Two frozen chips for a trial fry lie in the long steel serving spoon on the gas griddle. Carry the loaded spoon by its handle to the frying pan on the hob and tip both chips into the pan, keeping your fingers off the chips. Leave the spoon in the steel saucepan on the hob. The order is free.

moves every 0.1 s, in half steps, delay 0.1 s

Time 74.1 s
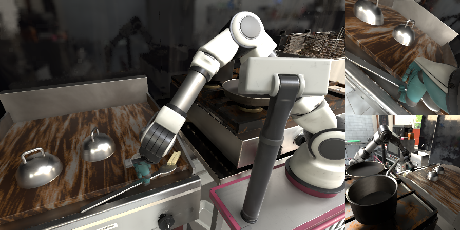C527 R474623369501599489448510585005t517531608i518559609m506545563r490543556e550512400

R489492511495506504500
R489494511497506503500
R488494514499506503500
R486494514502504504500
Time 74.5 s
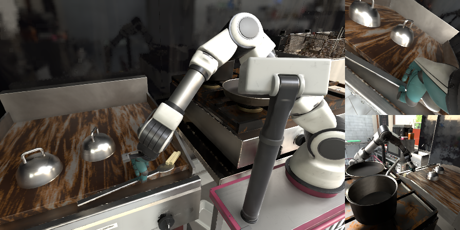C527 R472622371498599486451512587005t517531608i518559609m506545563r490543556e550512402

R486494514502504504500
R489496515502506504500
R490496517502508504500
R490496517503506503500
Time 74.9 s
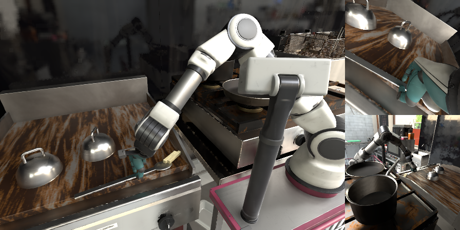C527 R468622375496599487454510588005t517531608i518559609m506545563r490543556e550513403

R490496517503506503500i504485490
R492496516503508503500
R492496516503510501500
R492496516503510501500
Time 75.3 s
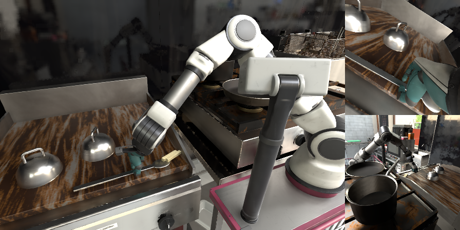C527 R466621379493599489459507591006t517531608i518559609m506545563r490543556e549514403

R492496518503510501500
R495496519501510502500
R495498519500510500500
R495496519502510499500
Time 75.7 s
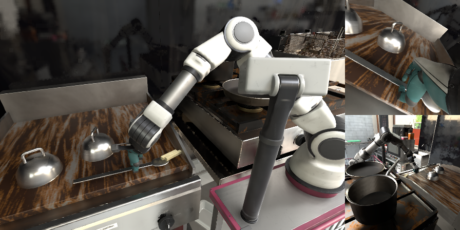C527 R464621383492599491466506594006t517531608i518559609m506545563r490543556e548515403

R494496518503510501500
R497498519503510501500e495510509
R498498520502510499500
R498498520502510499500
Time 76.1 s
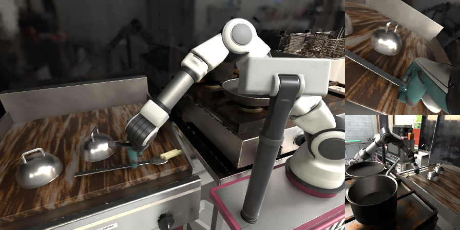C527 R463622388491599493474505596006t517531608i518559609m506545563r490543556e547517404

R496496517503508501500
R497496514503508501500
R500496511
R500496506500504500500
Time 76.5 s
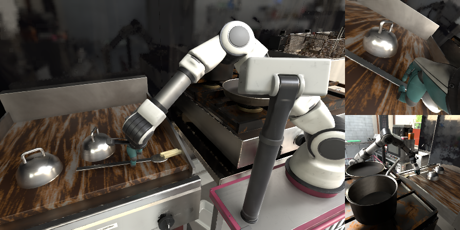C527 R462622391491599494479504598006t517531608i518559609m506545563r490543556e546518404

hold
hold
hold
R503496501
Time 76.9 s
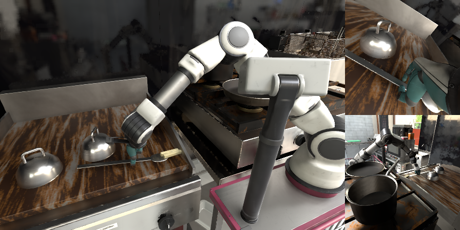C527 R462622392491599494481504598006t517531608i518559609m506545563r490543556e546518404

R503496503497498499500
R505496507495498498500
R506496508
R510498509497500499500
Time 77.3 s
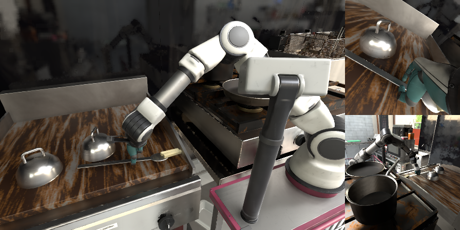C527 R462622393492599492480506598006t517531608i518559609m506545563r490543556e547517406

R512498508
R514496507
R515496505
R515496505
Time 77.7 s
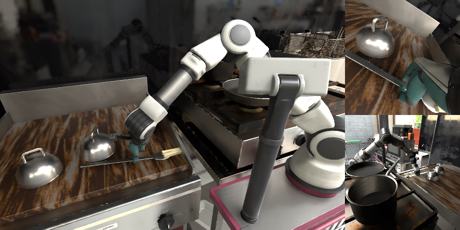C527 R464622395492599491480507598006t517531608i518559609m506545563r490543556e549516407

R513496505
R510496504
R508496503
R504496500
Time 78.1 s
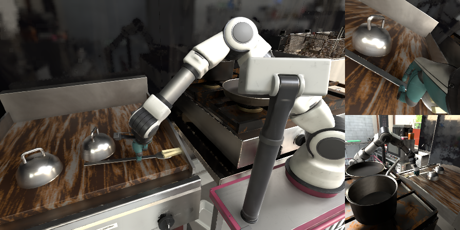C527 R467622396492599491480507598006t517531608i518559609m506545563r490543556e550515408

hold
hold
R502494499496498500500
R504492498490498502500
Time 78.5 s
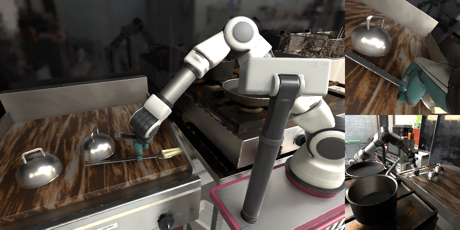C527 R467622396492599491480507598006t517531608i518559609m506545563r490543556e551515408

R504492500488500503500
R504492500488500503500
R506494500492498501500
R509496501
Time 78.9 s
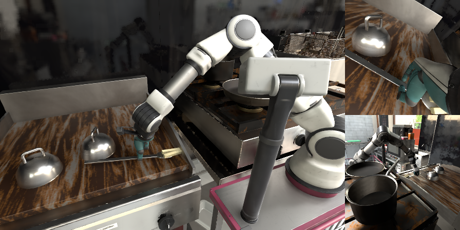C527 R468621396491598483479515597006t517531608i518559609m506545563r490543556e553513411

R510496502
R510496502
hold
hold
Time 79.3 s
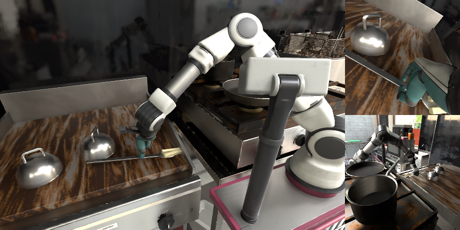C527 R469621397491598482478516596006t517531608i518559609m506545563r490543556e555512412

hold
R502496499503496501500
R502494499503494503500
R505494502503494503500
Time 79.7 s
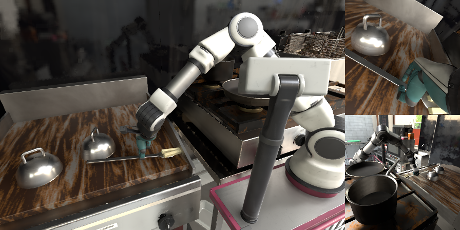C527 R469620397490598483476514596006t517531608i518559609m506545563r490543556e555512411

R509496505
R510498509
R508498510500498500500
R506496504505498496500
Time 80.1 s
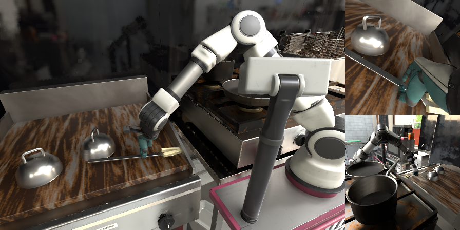C527 R471620399490598484474513596006t517531608i518559609m506545563r490543556e557511412

R502496499510498492500e488510496
R498496494513498490500
R498496494512500488500
R497494493511500491500t501518488i503485491
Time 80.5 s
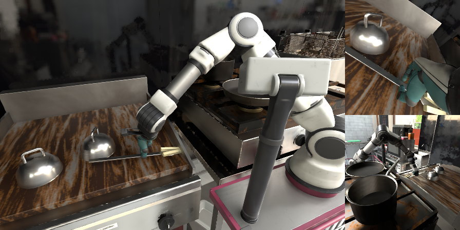C527 R471620399496599491474508596006t517531608i518559609m506545563r490543556e555512411

R498494496508500494500
R498494496
hold
R502496499
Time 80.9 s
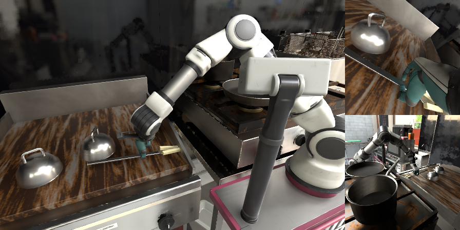C527 R470620398500600495474505596005t517533607i520560610m506545563r490543556e552513408

Rt501516491i501483489
hold
hold
Rt502509496i501491495
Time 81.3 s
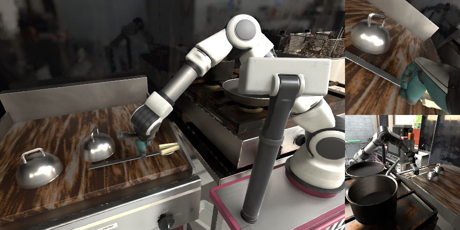C527 R470620398500600495474505596000t517540603i521551605m506545563r490543556e552513408

hold
R501498497t501498504i499500503m500499512r500497510
Rt501500503
R502498499500498500500t501501503r500498509
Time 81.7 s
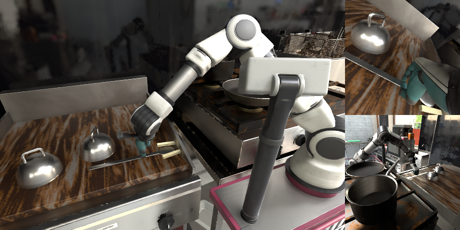C527 R470620398500600495474505596000t517540605i519551607m507543568r490541560e552513408

R503498497500496500500t500502501
R505498496502494499500t500502499i500497498m500500499r500500499
Rm500500497r500500497
hold
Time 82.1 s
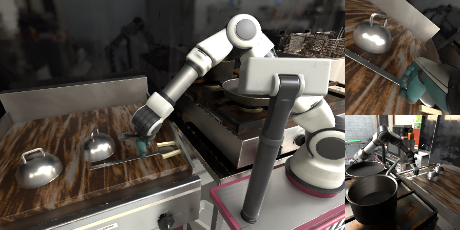C527 R471620398501600496471504596000t517540606i519552608m507544573r490540564e552513408

Rm500500498r500500497
Rt501499500i500500499r500500499
Rt500492501i499509500m500500501r500500501
Rt500488499i498517500m500500502r500500504
Rt500487500i498517500
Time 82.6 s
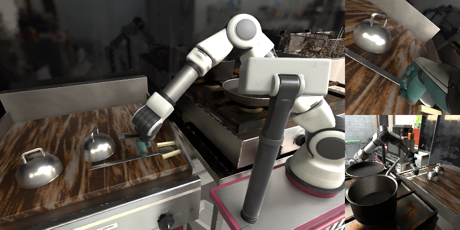C527 R471620398501600496471504596000t517538606i519553608m507544571r490540562e552513408

Rt500490500m500500502
hold
hold
hold
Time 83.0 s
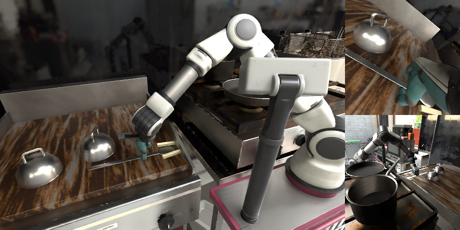C527 R471620398501600496471504596017t517524606i517570608m507544574r490540566e552513408

R500500500501498502500
R498502501502496504500
R497502503503494503500
R497502503504494505500
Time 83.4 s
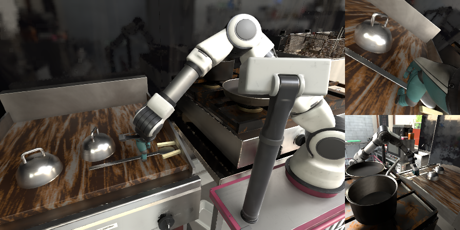C527 R470621399499600497468502595017t517524606i517570608m507544574r490540566e552513408

R499504503504496505500
R499504503502496504500
R500506500
R500508500
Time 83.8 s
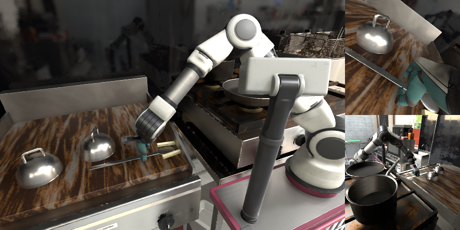C527 R470622399497600498466500594017t517524606i517570608m507544574r490540566e552513408

R501508497
R502508499
R502508499
R502508499
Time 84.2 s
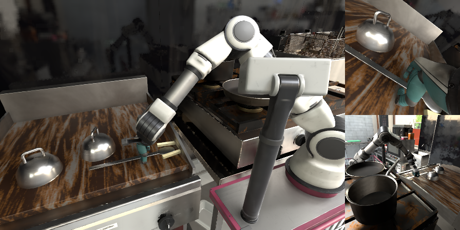C527 R469624399497600498466500594017t517524606i517570607m507544574r490540566e551514408

R502496499
R501496497t500499500
hold
hold
